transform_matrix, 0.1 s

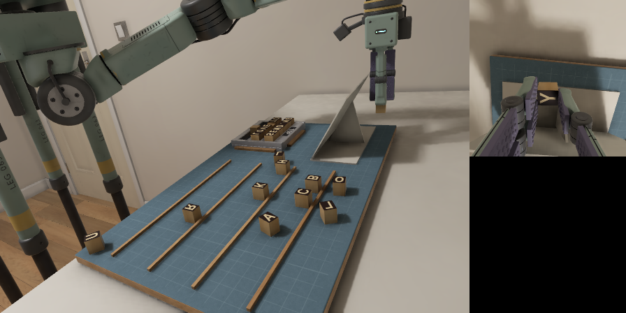R 864 171 118, 1 0 -100, -8 -100 0, 21. Base. Camera 844 -506 295, -40 83 -39, 92 36 -16
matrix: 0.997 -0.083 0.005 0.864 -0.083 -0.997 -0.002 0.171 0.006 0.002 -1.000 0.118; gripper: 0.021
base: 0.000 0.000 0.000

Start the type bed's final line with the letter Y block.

matrix: 0.991 -0.136 0.003 0.854 -0.136 -0.991 0.001 0.171 0.002 -0.002 -1.000 0.168; gripper: 0.013
